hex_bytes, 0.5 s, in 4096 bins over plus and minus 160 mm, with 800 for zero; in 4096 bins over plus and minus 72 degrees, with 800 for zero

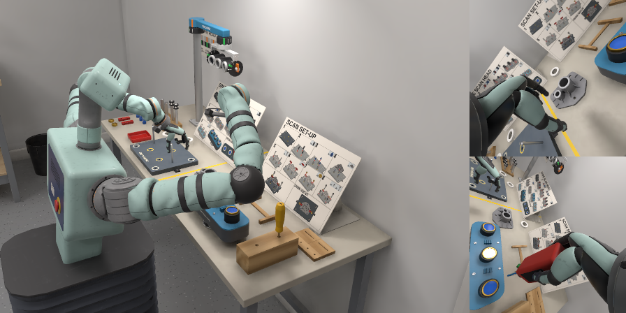R 27 595 1261, 1 100 -1, 35 0 94, 37, tips 12 14 105, 16 62 105, 3 63 106. L -214 776 1579, -1 100 0, -91 0 -42, 40, tips 13 -3 105, 13 -75 105, 6 -37 62. Base. Camera 1746, 1 46 89, 100 -1 0

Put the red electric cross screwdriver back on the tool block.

48142AA017FC7E6A89BD48008008008008008008008008008048027FE80080080081C800800800800800800800800800800800800
